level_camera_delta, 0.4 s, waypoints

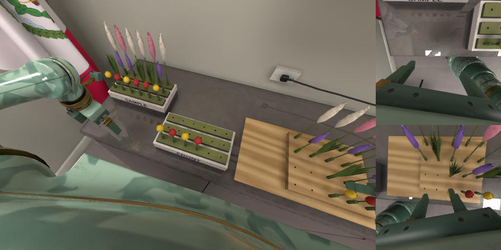R 489 449 61, 2 94 35, 100 0 -6, 49. L -284 437 264, 4 100 6, 85 0 -53, 110. Base. Camera 640, 0 86 50, 100 0 0

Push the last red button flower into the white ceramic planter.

R581532472500527499500 L500500500500498499500 B500500500
